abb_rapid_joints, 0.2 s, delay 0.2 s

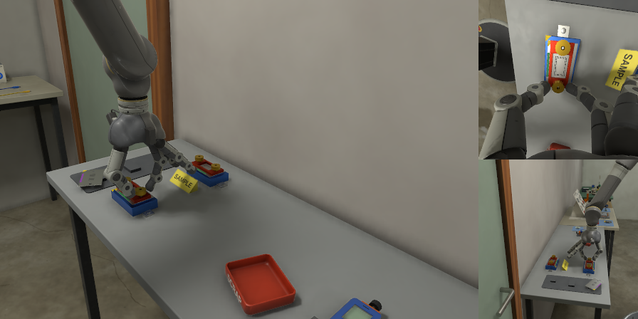R joints -34 41 -3 110 -4 34 -2, 495 262 62, 0 0 -100, 94 35 0, 28, tips 0 -27 175, 30 122 159, 0 24 178, -30 125 157. Torso joints 868. Camera 375 -474 457, 41 82 -41, 90 -43 4
MoveAbsJ [-33.9,40.5,-3.5,110.2,-4.2,34.2,-1.8], vmax, fine, tool0;
g_MoveTo 28.3;
Set_thumb [0.0,-27.2,175.5];
Set_index [30.3,122.2,159.3];
Set_middle [0.0,24.4,177.9];
Set_ring [-30.3,124.9,156.7];
Set_torso [867.6];

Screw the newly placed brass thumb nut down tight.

MoveAbsJ [-24.4,40.7,8.0,110.4,-19.6,34.1,-37.2], vmax, fine, tool0;
g_MoveTo 28.4;
Set_thumb [0.0,-27.3,175.4];
Set_index [30.3,125.0,156.5];
Set_middle [0.0,24.3,177.9];
Set_ring [-30.3,125.0,156.7];
